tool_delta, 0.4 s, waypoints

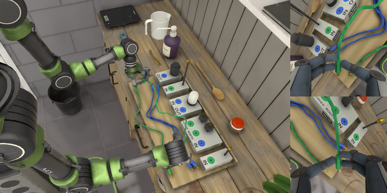R 177 975 370, 52 84 18, 83 -45 -32, 8, tips 0 -14 129, 12 10 131, -12 12 131. L 17 975 808, 55 83 8, -56 44 -70, 8, tips 0 13 129, 12 -12 131, -12 -13 131. Base. Camera 1099, 1 81 58, 100 -2 0

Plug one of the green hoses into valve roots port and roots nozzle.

R525539475468538545492t500505497i500496498m500496498 L551475478531538460492t500494497i500504498m500504498 B500500500
